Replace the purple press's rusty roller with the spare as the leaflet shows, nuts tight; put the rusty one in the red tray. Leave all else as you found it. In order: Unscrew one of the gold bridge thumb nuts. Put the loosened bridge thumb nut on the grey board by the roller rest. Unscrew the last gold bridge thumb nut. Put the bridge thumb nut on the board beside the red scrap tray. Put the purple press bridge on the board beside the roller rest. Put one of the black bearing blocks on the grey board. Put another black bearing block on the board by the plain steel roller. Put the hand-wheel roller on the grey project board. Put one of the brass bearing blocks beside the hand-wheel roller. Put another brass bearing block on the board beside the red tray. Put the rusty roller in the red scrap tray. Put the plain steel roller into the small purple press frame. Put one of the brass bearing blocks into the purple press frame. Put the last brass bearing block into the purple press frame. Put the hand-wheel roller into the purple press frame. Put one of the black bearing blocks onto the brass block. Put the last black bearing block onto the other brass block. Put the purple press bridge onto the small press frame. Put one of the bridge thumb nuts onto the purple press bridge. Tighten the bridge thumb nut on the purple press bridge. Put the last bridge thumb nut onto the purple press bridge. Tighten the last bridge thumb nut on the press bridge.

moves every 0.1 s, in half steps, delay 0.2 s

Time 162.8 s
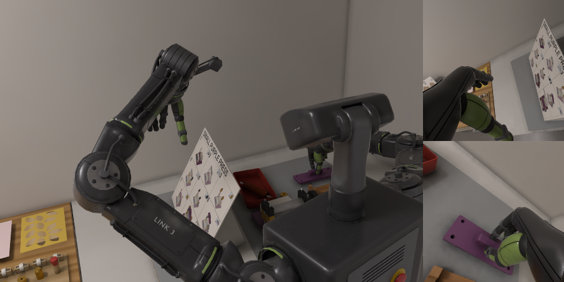C526 R586712605500600500471500596003t515534624i516559625m507544566r491540558l479540553e632651518 L467608487500600499557499418096t515512623i521394624m504394625r487393622l472396602e446591406

R457446418m500501498r499501499l500501499
R452444412500498500500
R452446412500498500500
R451446415r500502499
R452446412498498501500
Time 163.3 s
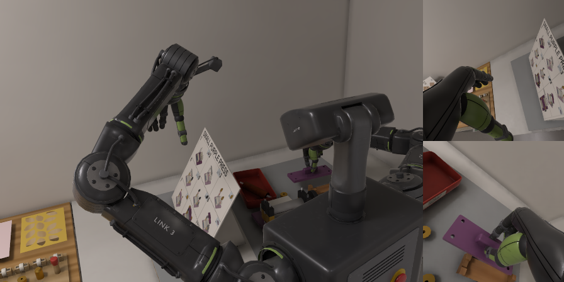C526 R576700589500600500470500595003t515534624i516559625m507545563r490542556l478541551e640646514 L467608487500600499557499418096t515512623i521394624m504394625r487393622l472396602e446591406

R452446412498496501500
R451448410
R448460407e484490512
R446472404500496500500e475492516
R445486402e472492520
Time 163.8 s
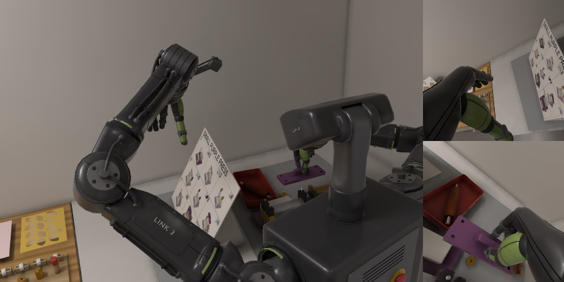C526 R563686566500600501468499595003t515534624i516559625m507545563r490543556l478541551e642643513 L467608487500600499557499418096t515512623i521394624m504394625r487393622l472396602e446591406

R449496405497496499500e462498522
R457500423
R468504442
R483504468
R494498487
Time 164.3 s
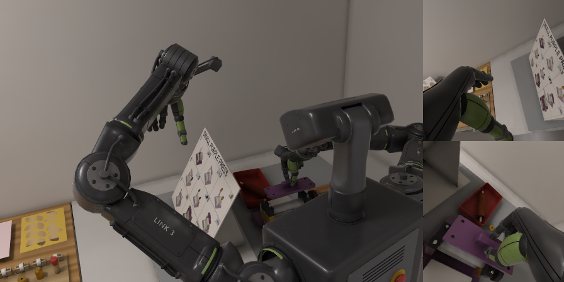C526 R549683542500600501465499594003t515534624i516559625m507545563r490543556l478541551e635642518 L467608487500600499557499418096t515512623i521394624m504394625r487393622l472396602e446591406

hold
hold
hold
R499500498
R499502498501500502500
